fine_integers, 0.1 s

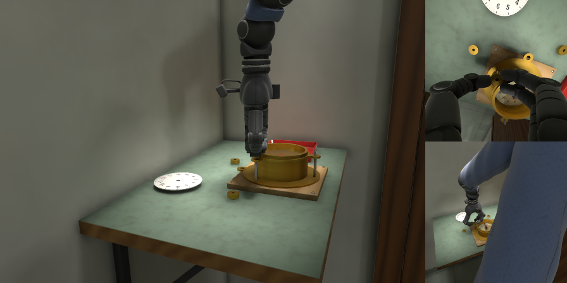R 660 63 83, 0 0 -100, 89 -46 0, 15, tips 0 -19 158, 15 17 161, -15 18 160. Base. Camera 41 374 279, 92 -31 -23, -33 -94 -3
66026,6289,8324,26825,16341,38,1455,0,-1931,15789,1517,1731,16055,-1517,1817,16002,0,0,0

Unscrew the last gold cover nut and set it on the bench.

65838,6271,8215,26780,16462,6,1976,0,-2331,15789,1517,1931,16055,-1517,2117,16002,-3,-6,-2
